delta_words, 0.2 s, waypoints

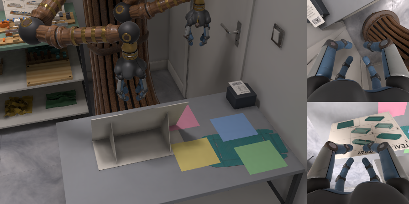R -94 968 1269, 0 100 0, 77 0 -64, 49, tips 0 -34 179, 34 0 179, 0 34 179, -34 0 179. L 222 1016 1792, 0 100 0, -80 0 -61, 55, tips 0 37 179, 37 0 179, 0 -37 179, -37 0 179. Base. Camera 1296, 0 62 78, 100 1 0

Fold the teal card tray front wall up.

R down 1 near 1 open 1i500500500m500500500r500500500 L near 1 close 1t500500500i500500500m500500500r500500500 B503457544
